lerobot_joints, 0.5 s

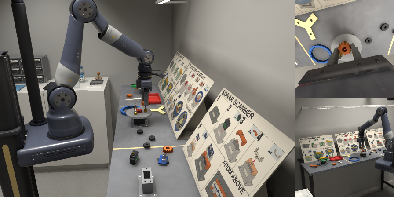R joints -3 25 98 0 57 14, 449 23 119, -1 0 -100, -19 -98 0, 40. Torso joints 513. Base. Camera 71 -1026 529, 33 88 -33, 94 -35 -1
{"j1.pos": -3.2, "j2.pos": 24.9, "j3.pos": 98.1, "j4.pos": 0.4, "j5.pos": 57.4, "j6.pos": 13.7, "grip.pos": 37, "t1.pos": 513.0, "forward.pos": 0.0, "left.pos": 0.0, "turn_left.pos": 0.0}

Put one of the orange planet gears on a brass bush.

{"j1.pos": -3.0, "j2.pos": 25.0, "j3.pos": 98.2, "j4.pos": 0.3, "j5.pos": 57.4, "j6.pos": 13.6, "grip.pos": 29, "t1.pos": 513.0, "forward.pos": 0.0, "left.pos": -0.1, "turn_left.pos": 0.0}
